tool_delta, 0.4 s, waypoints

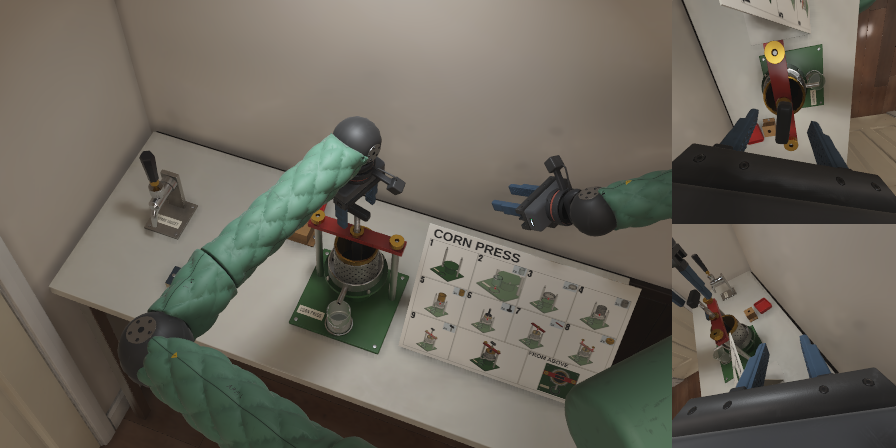R 326 1345 999, -60 56 57, 69 1 72, 44. L 31 1363 984, 1 100 0, -70 1 -72, 69. Base. Camera 2482, -1 82 57, 100 1 0

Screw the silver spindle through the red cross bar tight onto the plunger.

R500500500 L500499500500500516460 B500500500
